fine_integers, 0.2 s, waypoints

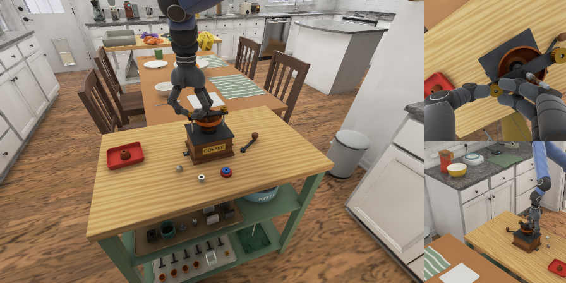R 745 43 171, -1 -1 -100, -30 -96 1, 12, tips 0 -20 157, 15 15 159, -15 15 158. Base. Head -3 38. Camera 142 -6 526, 79 -3 -62, -4 -100 0
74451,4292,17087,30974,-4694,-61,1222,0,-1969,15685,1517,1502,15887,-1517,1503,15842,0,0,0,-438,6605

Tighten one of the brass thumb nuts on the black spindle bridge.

74472,4221,17161,30164,-8553,-30,0,0,-706,15095,1517,422,15394,-1517,444,15454,-1,7,-3,-412,6607
